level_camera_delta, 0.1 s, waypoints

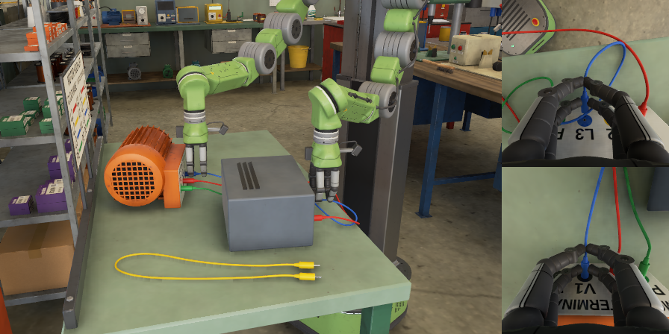R -158 504 1233, 0 100 0, 7 0 -100, 0, tips 18 -6 147, 18 8 147, -18 10 146, -18 -12 146. L 175 509 1061, 0 100 0, 10 0 -99, 0, tips 18 2 147, 18 -7 148, -18 -11 146, -18 10 145. Base. Camera 558, 0 37 93, 100 1 0

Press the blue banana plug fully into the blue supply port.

R497501500500501500500t500530480i500457468m500460472r500540472 L514499502500499500500t500466475i500547460m500543467r500457468 B500500500
